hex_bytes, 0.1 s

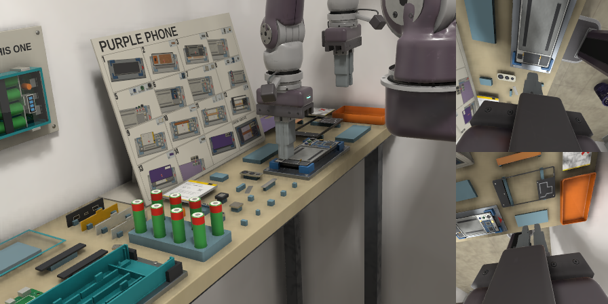R 246 267 1288, 0 100 0, 56 0 83, 12. L 85 340 1028, -1 100 0, 84 1 -55, 0. Base. Camera 394, -2 31 95, 100 7 0

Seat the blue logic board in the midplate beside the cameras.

7FF804801800800800DFB92E8098007F780B801FFF800800800
